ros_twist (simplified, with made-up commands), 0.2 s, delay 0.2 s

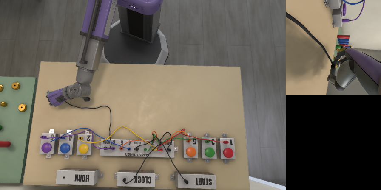R 647 -132 36, -25 -71 -66, 94 -34 1, 0, tips 18 36 104, 22 58 103, 7 32 73, -8 28 67, -17 30 59. Base. Camera 711 386 1120, -21 -9 -97, -38 92 0

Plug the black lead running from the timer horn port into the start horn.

twist: {linear: {x: 0.023, y: 0.013, z: 0.059}, angular: {x: 0.18, y: -0.11, z: -0.04}}
gripper: {position: 0.000}
thumb: {thumb_x: 0.000, thumb_y: 0.000, thumb_z: 0.000}
index: {index_x: 0.000, index_y: 0.000, index_z: 0.000}
middle: {middle_x: 0.000, middle_y: 0.005, middle_z: -0.007}
ring: {ring_x: 0.000, ring_y: 0.000, ring_z: -0.006}
little: {little_x: -0.002, little_y: 0.003, little_z: -0.007}
cmd_vel: {linear: {x: 0.000, y: 0.000}, angular: {z: 0.00}}
